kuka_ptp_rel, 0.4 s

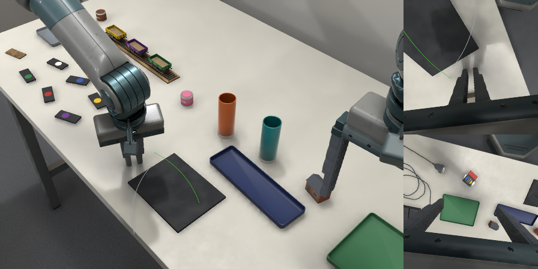R joints 121 57 -107 97 108 -98 39, 579 -395 245, 0 0 -100, 0 100 0, 128. L joints 104 18 -117 114 -94 78 -25, 543 104 15, 13 24 -96, -88 48 0, 13. Torso joints 608. Camera 166 -479 737, 52 50 -69, 69 -72 -1

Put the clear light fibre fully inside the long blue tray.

L: PTP_REL {A1 1.15, A2 0.65, A3 1.23, A4 0.98, A5 1.31, A6 -0.01, A7 -1.58}
L: GRIP(16.0)
